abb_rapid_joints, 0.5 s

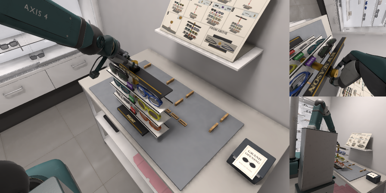R joints 65 3 128 -3 -66, 254 -473 342, -30 -66 -69, 95 -30 -13, 16, tips 15 24 125, 15 68 126, 6 43 74. Torso joints 719. Base. Camera -196 -159 712, 54 -44 -71, -66 -75 -3
MoveAbsJ [64.9,3.3,128.3,-2.6,-66.2], vmax, fine, tool0;
g_MoveTo 16.4;
Set_thumb [14.9,24.1,124.5];
Set_index [15.3,67.7,125.5];
Set_middle [6.2,43.4,73.7];
Set_torso [718.6];
Set_base [0.0,0.0,0.0];

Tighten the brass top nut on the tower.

MoveAbsJ [67.8,7.1,116.5,17.1,-25.2], vmax, fine, tool0;
g_MoveTo 0.1;
Set_thumb [16.3,39.8,121.2];
Set_index [16.5,53.9,122.0];
Set_middle [6.2,43.5,68.2];
Set_base [-0.2,0.0,0.0];
